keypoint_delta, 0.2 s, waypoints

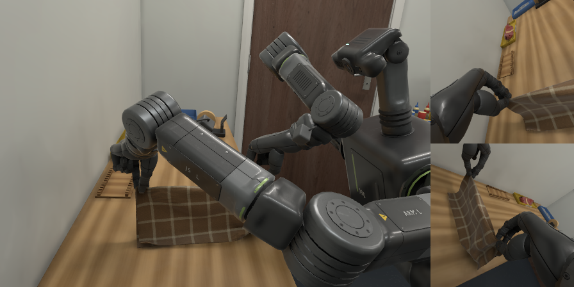R 109 311 683, -14 98 10, -80 -17 57, 0, tips 17 43 122, 24 56 124, 5 53 124, -10 43 56, -22 42 51. L -134 312 642, -7 99 16, 44 17 -88, 0, tips 16 -41 124, 27 -50 125, 9 -52 125, -11 -43 56, -22 -42 51. Base. Camera 1231, 2 32 95, 100 -6 0

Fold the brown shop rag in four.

R497516518501499500501499500t502520490i497488495m501491495r500500500l500500500 L498515517499500501499500501t503474488i493512494m496512493r500500500l501500500 B500500500
